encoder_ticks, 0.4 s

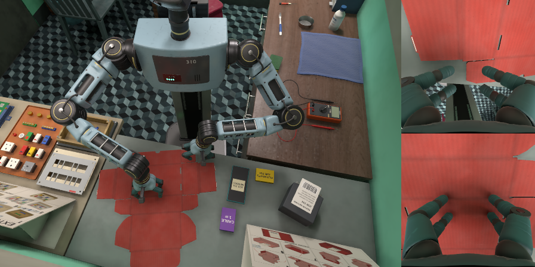R joints 72 41 -92 100 -112 75 -33, 478 -142 819, 13 1 -99, 9 -100 0, 70, tips 19 -43 131, 19 43 131, -19 46 130, -19 -38 130. L joints 49 40 -77 126 -123 81 -4, 319 43 829, 2 -24 -97, 9 -97 24, 40, tips 19 28 113, 19 -28 113, -19 -28 113, -19 28 113. Torso joints 686. Base. Camera 748 105 1834, -47 -4 -88, -3 100 -3
2868,2509,997,3187,769,2898,1678,70,19,-43,131,19,43,131,-19,46,130,-19,-38,130,2601,2509,1168,3487,651,2974,2004,40,19,28,113,19,-28,113,-19,-28,113,-19,28,113,686,0,0,2048

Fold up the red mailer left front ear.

2861,2481,993,3158,750,2884,1689,70,19,-43,131,19,43,131,-19,36,132,-19,-51,132,2605,2524,1176,3482,667,2969,1985,40,19,29,113,19,-28,113,-19,-28,113,-19,28,113,685,0,0,2048
